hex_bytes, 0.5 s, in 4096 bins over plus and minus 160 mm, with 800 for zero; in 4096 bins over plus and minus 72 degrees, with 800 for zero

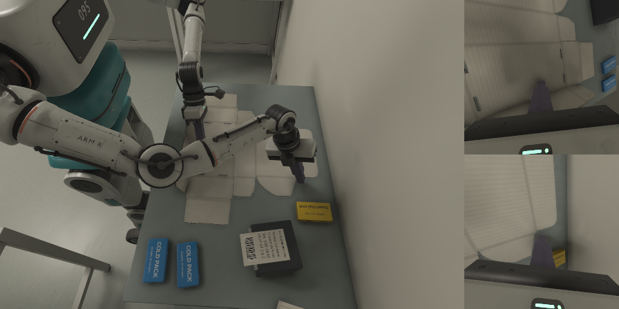R 219 673 344, 39 91 -16, 84 -43 -33, 0. L -100 687 459, 9 87 -48, -7 -47 -88, 0. Base. Camera 703, 0 84 54, 100 0 0

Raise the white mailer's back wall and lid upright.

7D57568A18007FE819FEF810801803800800800FFF800800800
